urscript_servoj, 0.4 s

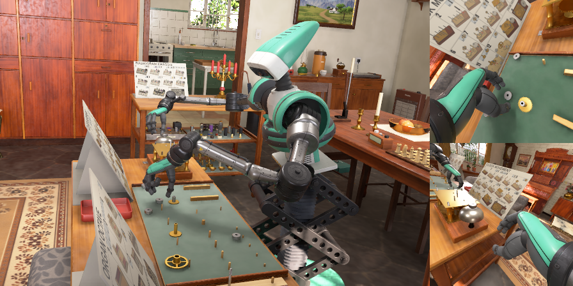R joints 60 67 -42 82 128 -62 -41, 580 -294 97, -5 52 -85, 72 61 32, 37, tips 15 21 124, 24 73 126, 6 73 125, -10 41 66, -21 40 59. L joints 43 57 -19 105 68 -71 -6, 571 293 50, -1 -1 -100, -87 49 0, 41, tips 15 -19 124, 24 -75 125, 6 -74 125, -10 -40 67, -21 -39 60. Torso joints 134. Base. Camera 603 1579 595, -15 -95 -27, -99 13 8
servoj([1.0510, 1.1751, -0.7303, 1.4397, 2.2392, -1.0761, -0.7238]) # right
rq_move(157) # right
set_thumb([0.015, 0.021, 0.124]) # right
set_index([0.024, 0.073, 0.126]) # right
set_middle([0.006, 0.073, 0.125]) # right
set_ring([-0.010, 0.041, 0.066]) # right
set_little([-0.021, 0.040, 0.059]) # right
servoj([0.7418, 0.9999, -0.3298, 1.8289, 1.1856, -1.2337, -0.1002]) # left
rq_move(147) # left
set_thumb([0.015, -0.019, 0.124]) # left
set_index([0.024, -0.075, 0.125]) # left
set_middle([0.006, -0.074, 0.125]) # left
set_ring([-0.010, -0.040, 0.067]) # left
set_little([-0.021, -0.039, 0.060]) # left
set_torso([0.134])
set_base([0.000, 0.000, 0.0000])

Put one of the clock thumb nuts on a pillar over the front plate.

rq_move(158) # right
set_middle([0.006, 0.072, 0.125]) # right
set_little([-0.022, 0.040, 0.059]) # right
servoj([0.7292, 0.9904, -0.3379, 1.8239, 1.1680, -1.2129, -0.1019]) # left
rq_move(146) # left
set_index([0.024, -0.074, 0.125]) # left
set_ring([-0.011, -0.040, 0.066]) # left
